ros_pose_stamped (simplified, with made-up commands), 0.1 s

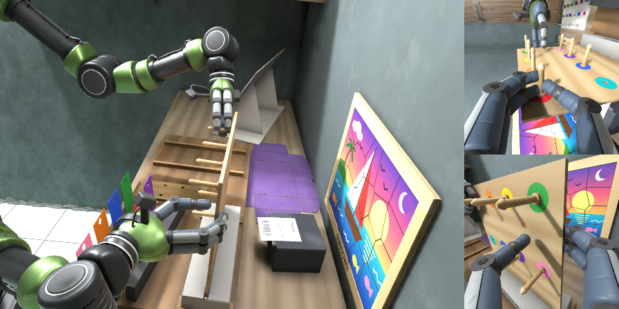R 624 -390 228, 91 42 0, 42 -91 0, 34, tips 0 -25 145, 12 27 147, -12 26 147. L 665 -179 284, -8 -97 -25, 11 24 -96, 1, tips 0 9 143, 12 -10 146, -12 -8 146. Base. Camera 565 -845 614, 16 85 -50, 99 -13 9
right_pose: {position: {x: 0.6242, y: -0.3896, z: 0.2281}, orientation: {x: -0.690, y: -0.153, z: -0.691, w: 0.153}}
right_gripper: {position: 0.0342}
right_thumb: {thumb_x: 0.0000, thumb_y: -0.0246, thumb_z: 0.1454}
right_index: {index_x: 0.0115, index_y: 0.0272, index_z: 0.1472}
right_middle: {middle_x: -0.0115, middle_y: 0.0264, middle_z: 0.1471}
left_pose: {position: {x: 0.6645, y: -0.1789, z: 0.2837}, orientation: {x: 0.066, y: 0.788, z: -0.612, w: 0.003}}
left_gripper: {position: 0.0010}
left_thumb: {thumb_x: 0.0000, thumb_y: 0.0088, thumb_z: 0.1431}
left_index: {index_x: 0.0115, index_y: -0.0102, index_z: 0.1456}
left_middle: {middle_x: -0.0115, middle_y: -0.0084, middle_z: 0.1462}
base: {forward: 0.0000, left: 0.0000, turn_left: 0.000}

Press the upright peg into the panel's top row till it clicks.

right_pose: {position: {x: 0.6309, y: -0.3927, z: 0.2280}, orientation: {x: -0.690, y: -0.150, z: -0.692, w: 0.149}}
right_gripper: {position: 0.0229}
right_thumb: {thumb_x: 0.0000, thumb_y: -0.0248, thumb_z: 0.1450}
right_index: {index_x: 0.0115, index_y: 0.0158, index_z: 0.1437}
right_middle: {middle_x: -0.0115, middle_y: 0.0162, middle_z: 0.1443}
left_pose: {position: {x: 0.6622, y: -0.1777, z: 0.2837}, orientation: {x: 0.063, y: 0.789, z: -0.612, w: 0.006}}
left_gripper: {position: 0.0000}
left_thumb: {thumb_x: 0.0000, thumb_y: -0.0175, thumb_z: 0.1267}
left_index: {index_x: 0.0115, index_y: 0.0123, index_z: 0.1336}
left_middle: {middle_x: -0.0115, middle_y: 0.0143, middle_z: 0.1337}
